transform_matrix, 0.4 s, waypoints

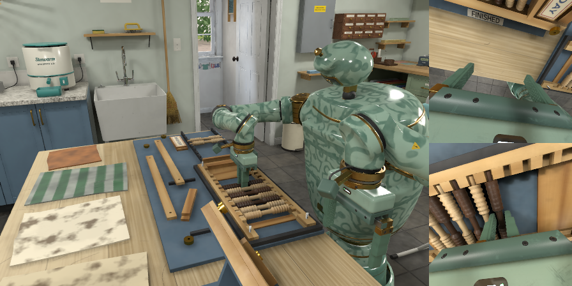R 419 -94 912, 0 0 -100, 0 -100 0, 20. L 415 378 1040, 0 0 -100, 0 -100 0, 110. Base. Camera 803 748 1420, -30 -88 -37, -94 33 -1
right matrix: 1.000 -0.001 -0.002 0.419 -0.001 -1.000 -0.003 -0.094 -0.002 0.003 -1.000 0.912; gripper: 0.020
left matrix: 1.000 -0.002 -0.003 0.415 -0.002 -1.000 -0.005 0.378 -0.003 0.005 -1.000 1.040; gripper: 0.110
base: 0.000 0.000 0.000

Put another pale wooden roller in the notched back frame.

right matrix: 1.000 -0.001 0.000 0.417 -0.001 -1.000 -0.003 -0.105 0.000 0.003 -1.000 0.946
left matrix: 1.000 -0.002 0.001 0.416 -0.002 -1.000 0.000 0.378 0.001 0.000 -1.000 1.039
